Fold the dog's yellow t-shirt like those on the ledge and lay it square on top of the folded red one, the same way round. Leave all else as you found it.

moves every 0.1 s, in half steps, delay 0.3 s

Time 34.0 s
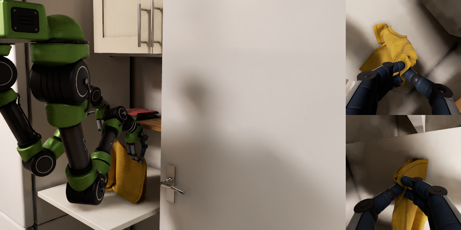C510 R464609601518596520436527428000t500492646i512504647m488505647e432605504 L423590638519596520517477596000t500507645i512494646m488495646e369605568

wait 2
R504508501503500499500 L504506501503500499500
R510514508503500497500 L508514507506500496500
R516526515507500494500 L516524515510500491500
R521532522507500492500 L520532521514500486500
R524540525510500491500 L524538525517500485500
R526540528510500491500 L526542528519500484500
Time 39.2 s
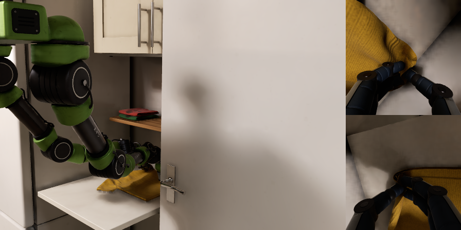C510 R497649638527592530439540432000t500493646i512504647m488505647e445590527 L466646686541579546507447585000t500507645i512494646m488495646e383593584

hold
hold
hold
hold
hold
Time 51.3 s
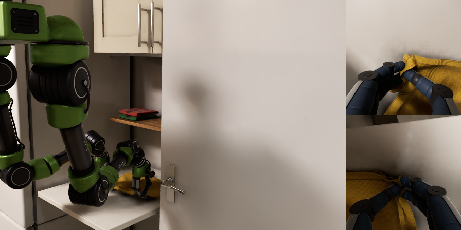C510 R465650599502600502434503425000t500489644i512502647m488502646e433607500 L415649627501600500519500598000t500508646i512495647m488495647e350612549

R464498445 L463498448
R468500446 L465498447
R470500447 L467500448
R470500447 L470500447
R470500445 L470500447
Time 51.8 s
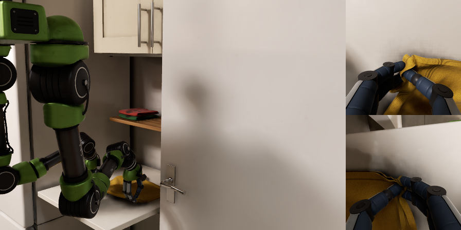C510 R457650587502600503434504425000t500489644i512502647m488502646e429610488 L407649616501600500519500598000t500508646i512495647m488495647e341612540

R472500446 L472498446
R472500446 L472498446
R474500446 L474500446
R476500447 L476500447
R481500456 L479500455
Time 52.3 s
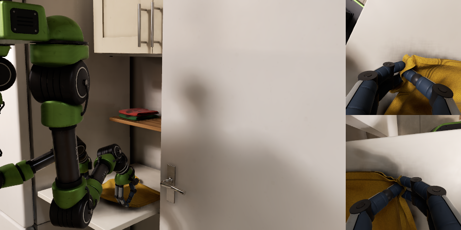C510 R451650576502600503434503425000t500489644i512502647m488502646e427612476 L400649604500600500519500598000t500508646i512495647m488495647e331610532

R486500466 L484500465
R491500479
hold
L499500497
hold
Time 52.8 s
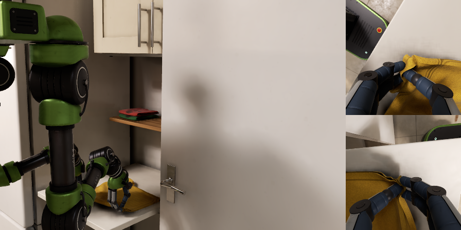C510 R447650566502600502434503425000t500489644i512502647m488502646e426612468 L396649595500600500519500598000t500508646i512495647m488495647e323608528

L499498497
L499498497
hold
hold
R498500499
hold
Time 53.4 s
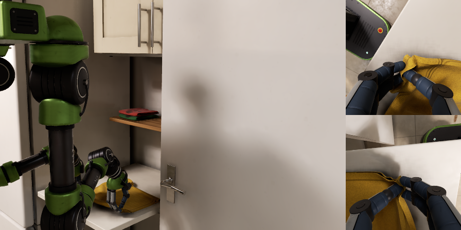C510 R447650566502600502434503425000t500489644i512502647m488502646e426612467 L396649594500600499519500598000t500508646i512495647m488495647e323608528

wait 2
R500496500 L502492501
R502494501497500501500 L503484503499500502500
R505492504497500503500 L508472507499500504500
R506490507496500505500 L513464512496500505500
R508488507493500506500 L517462518496500505500
R510488508493500508500 L518462520494500504500
R511490511491500507500 L521466523493502506500
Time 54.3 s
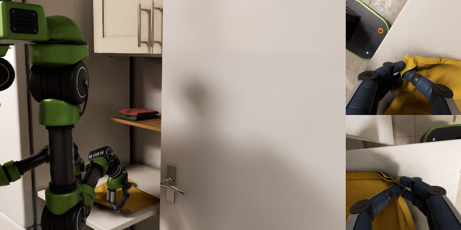C510 R447649567501600501434502425000t500489644i512502647m488502646e426612469 L397646595499600499519501598000t500508646i512495647m488495647e326609530

R512490513490500509500 L523466524490502509500
R512490513487500510500 L526470528489502511500
R514488514487500512500 L528472531487504510500
R514490514486500514500 L530478532487504510500
R514492514486500514500 L532482532487504512500
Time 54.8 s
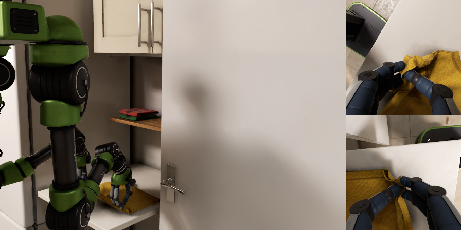C510 R449647569495600494434493425000t500489644i512502647m488502646e428612478 L401639600494600493519508598000t500508646i512495647m488495647e338612538

R514496514486500514500 L531490534487504512500
R514498514486500514500 L531498534487504512500
R514500514486500514500 L531506534485504511500
R513502516486500514500 L531512534484504513500
R514504514484500513500 L531516534484504513500
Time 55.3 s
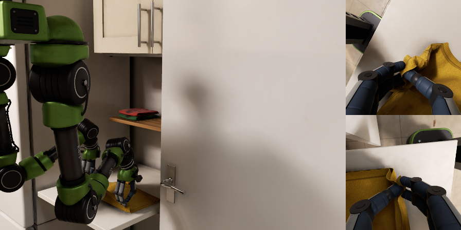C510 R452646572486598484435478427000t500489644i512502647m488502646e431610488 L408635608486598483521519596000t500508646i512495647m488495647e352611550

R514504514484500513500 L528520531486504514500
R512504513487500512500 L526524528487504510500
R511506511489500511500 L523528524488504508500
R510506508490500509500 L520532521489504506500
R508508507492500510500 L519534518491504507500
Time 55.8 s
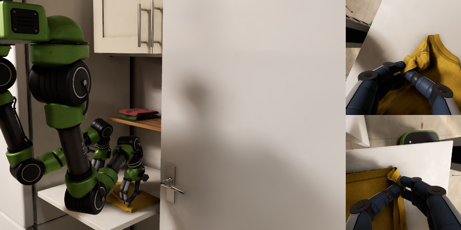C510 R455647576476593472438463431000t500489644i512503647m488502646e435607499 L414638615475593472521533592000t500508645i512495647m488495647e364608560

R506506507493500506500 L514532514491504505500
R505506504496500505500 L510524508494502504500
R502502501497500503500 L503514503
R500500500
hold
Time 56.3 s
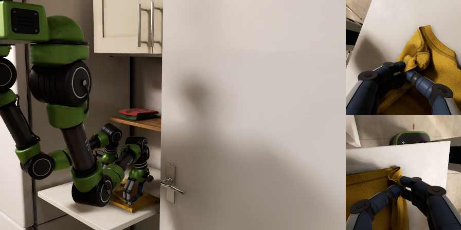C510 R457648578470589466441454433000t500489644i512503647m488502646e437605504 L418646619469589466522542588000t500508645i512495647m488495647e369606566

hold
R499502497 L496504494
L493508491
R498504495 L488510487
L488508487
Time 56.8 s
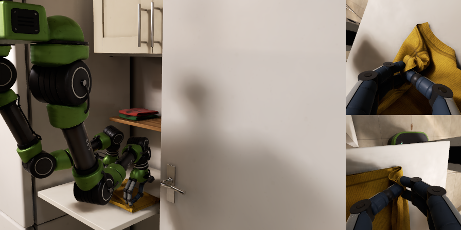C510 R457648578469588465442453434000t500490644i512503647m488502646e438604505 L418647620469588465522542588000t500508645i512495647m488495647e369605566

L492506488
R499500497
hold
hold
hold
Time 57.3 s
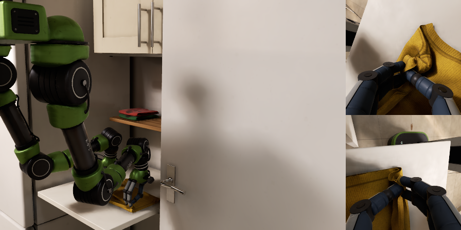C510 R457649578469588465441453434000t500490644i512503647m488502646e437604504 L417649618469588465522542588000t500508645i512495647m488495647e367607564

hold
R500496500t500521489 L498496499t500476486i500518490m500520489
R500494500t500513493i500491494m500493495 L500494500t500486491i500509494m500511493
R502492501t500497499i500509499m500510500 L502492501t500505498i500492499m500492499
R502492501t500486501i500517499m500518500 L502490501t500519500i500481500m500482500
R502492501t500483502i500521500m500522501 L502492501t500522501i500478501m500478500
